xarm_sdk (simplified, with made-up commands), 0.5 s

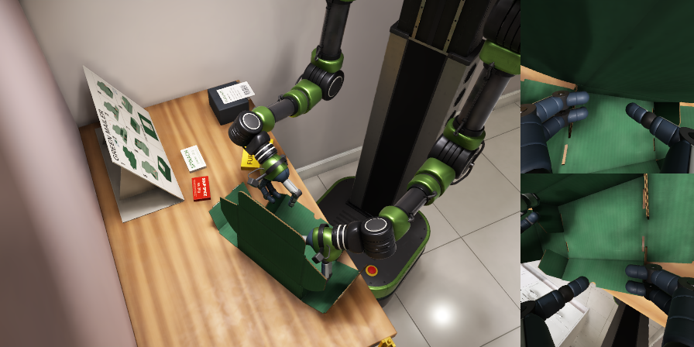R 481 -73 103, 11 42 -90, -2 -91 -42, 45, tips 0 -32 130, 12 31 131, -12 30 130. L 608 72 85, 55 -30 -78, -2 -94 35, 46, tips 0 32 130, 12 -30 130, -12 -31 131. Base. Camera 1060 364 1158, -46 -41 -79, -66 75 -1
right.set_servo_cartesian([481.0, -73.4, 103.3, -154.8, -5.1, -3.5])
right.set_gripper_position(304)
right.move_thumb(0.0, -31.8, 129.5)
right.move_index(11.5, 30.6, 130.9)
right.move_middle(-11.5, 30.3, 130.5)
left.set_servo_cartesian([608.2, 71.8, 85.0, 155.6, -31.6, 12.4])
left.set_gripper_position(309)
left.move_thumb(0.0, 32.1, 129.7)
left.move_index(11.5, -30.5, 130.3)
left.move_middle(-11.5, -31.3, 130.6)
base.move(0.0, 0.0, 0.0)

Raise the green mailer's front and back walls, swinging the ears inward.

right.set_servo_cartesian([540.5, -73.6, 84.7, -154.7, -9.0, -6.0])
right.set_gripper_position(308)
right.move_thumb(0.0, -32.0, 129.6)
right.move_index(11.5, 30.8, 130.9)
right.move_middle(-11.5, 31.4, 130.5)
left.set_servo_cartesian([607.6, 72.0, 74.6, 154.2, -31.2, 13.0])
left.set_gripper_position(349)
left.move_thumb(0.0, 32.5, 130.2)
left.move_index(11.5, -30.3, 130.8)
left.move_middle(-11.5, -42.3, 134.6)
base.move(-0.1, 0.0, 0.0)
